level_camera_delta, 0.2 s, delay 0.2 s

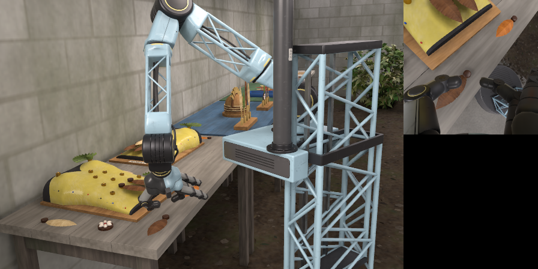R -140 535 1201, -3 84 55, 94 -16 29, 36, tips 0 -31 158, 30 125 157, 0 28 160, -30 125 157. Base. Camera 1399, -1 25 97, 100 4 0

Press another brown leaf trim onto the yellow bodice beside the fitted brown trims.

R497536518500500500501t500499500i500500500m500500500r500501500 B500500500
